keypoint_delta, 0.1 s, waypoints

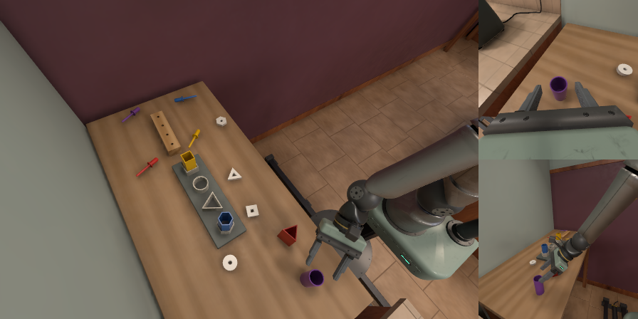R 268 674 71, -35 64 -68, -89 0 46, 66. Base. Camera 788, 5 86 51, 100 -6 0

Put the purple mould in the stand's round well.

R499504497
